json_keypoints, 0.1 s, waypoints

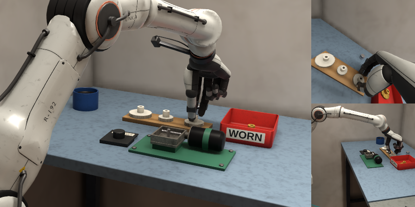R 805 -200 53, 3 5 -100, 99 -14 3, 32, tips 21 40 176, 34 93 178, 9 93 177, -14 57 94, -30 55 84. Camera -467 -368 440, 94 21 -28, 23 -97 5
{"arm": {"points": [801.3, -205.3, 172.3, 779.6, -196.2, 51.8, 831.0, -203.4, 53.2], "thumb": [21.2, 39.9, 176.2], "index": [33.5, 93.2, 177.8], "middle": [9.1, 93.1, 177.5], "ring": [-13.9, 56.6, 93.6], "little": [-30.0, 55.4, 84.2]}}

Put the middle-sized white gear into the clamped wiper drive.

{"arm": {"points": [800.9, -204.7, 164.2, 779.7, -195.7, 43.6, 831.1, -203.0, 45.2], "thumb": [21.2, 39.2, 176.1], "middle": [9.1, 93.2, 177.3], "ring": [-13.9, 57.3, 93.3], "little": [-29.7, 55.3, 84.3]}}
